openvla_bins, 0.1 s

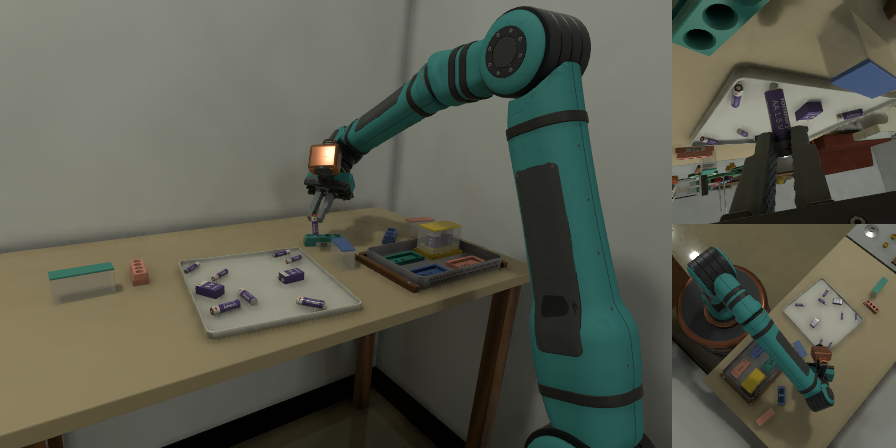R -46 -19 1001, -32 80 -50, 93 16 -34, 13. Camera 367, 6 -95 -29

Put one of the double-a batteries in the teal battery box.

127 127 136 118 134 136 14
